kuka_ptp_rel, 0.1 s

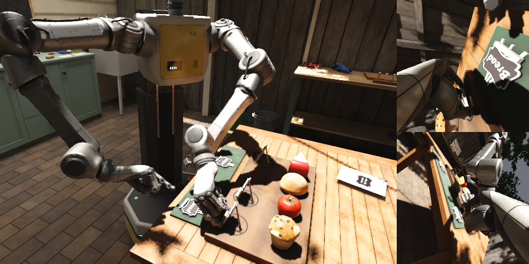R joints 69 80 -125 109 56 34 -20, 543 -334 786, 48 29 -83, 10 92 38, 0, tips 27 85 103, 31 114 134, 5 43 70, -11 40 64. L joints 86 0 -118 69 22 -53 68, 689 -198 778, 58 34 -74, -55 84 -4, 32, tips 13 -14 134, 16 -77 136, 7 -48 69, -11 -46 60. Torso joints 692. Base. Camera 1065 -548 1286, -74 51 -44, 55 84 4

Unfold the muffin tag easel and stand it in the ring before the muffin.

L: PTP_REL {A1 0.36, A2 0.79, A3 1.34, A4 1.66, A5 0.63, A6 0.32, A7 0.34}
L: GRIP(42.2)
L: SET_thumb({thumb_x 0.0, thumb_y 2.3, thumb_z 0.0})
L: SET_index({index_x 0.0, index_y -6.3, index_z 0.0})
L: SET_middle({middle_x 0.0, middle_y 0.5, middle_z 5.3})
L: SET_ring({ring_x 0.0, ring_y 2.0, ring_z 4.0})
